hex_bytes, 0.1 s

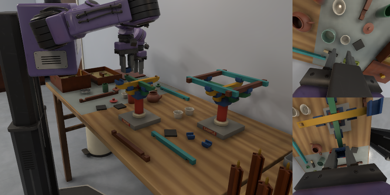R -88 284 1084, 0 100 0, -82 0 -58, 27. L -47 380 1401, 0 100 0, -71 0 70, 33. Base. Camera 1304, 0 36 93, 100 0 0

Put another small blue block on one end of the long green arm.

80D7FC818800800800CF4800800800800800800A57800800800
